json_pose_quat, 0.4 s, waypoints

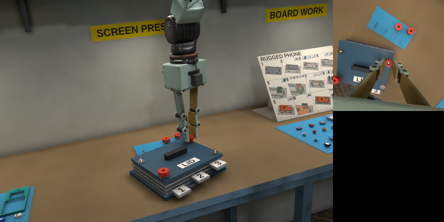R 102 -741 893, 0 0 -100, -92 -38 0, 29. Base. Camera 442 106 1277, -29 -91 -31, -94 33 -9
{"arm": {"position": [0.102, -0.741, 0.893], "rotation": [0.000, -0.832, 0.555, 0.000], "gripper": 0.029}, "base": [0.000, 0.000, 0.000]}

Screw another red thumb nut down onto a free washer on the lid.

{"arm": {"position": [0.102, -0.743, 0.894], "rotation": [0.000, -0.605, 0.796, 0.000], "gripper": 0.026}}
